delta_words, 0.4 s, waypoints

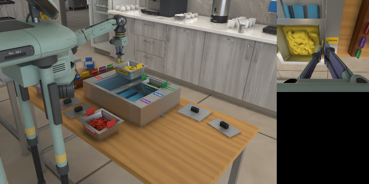R -104 533 1564, 2 100 -1, -73 2 68, 5. Base. Camera 750, 1 44 90, 100 -2 0

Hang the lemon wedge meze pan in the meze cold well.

R down 20 tipaway 0 close 5 B500500500
